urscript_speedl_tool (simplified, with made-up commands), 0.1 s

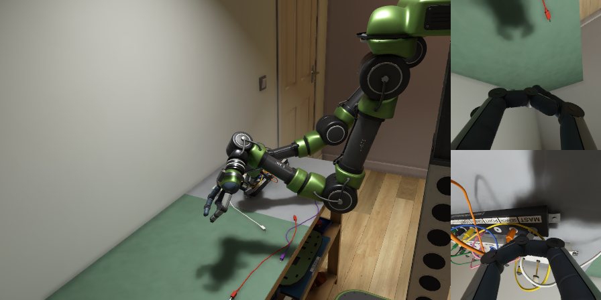R 72 765 1431, -14 87 48, -64 30 -71, 0, tips 0 -6 148, 12 -20 99, -12 13 146. L -80 586 898, -53 77 -34, 32 -19 -93, 0, tips 0 18 145, 12 21 97, -12 -20 147. Base. Camera 1624, -3 39 92, 100 7 0

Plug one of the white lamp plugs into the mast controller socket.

right: speedl(in_tool([0.009, 0.007, 0.019, 0.00, 0.00, 0.00]), a=5)
right: rq_move(255)
right: set_thumb([0.000, 0.000, 0.000])
right: set_index([0.000, 0.000, 0.000])
right: set_middle([0.000, 0.000, 0.000])
left: speedl(in_tool([0.000, 0.000, 0.000, 0.00, 0.00, 0.00]), a=5)
left: rq_move(254)
left: set_thumb([0.000, 0.000, 0.000])
left: set_index([0.000, 0.000, 0.000])
left: set_middle([0.000, 0.000, 0.000])
set_base([0.000, 0.000, 0.00])
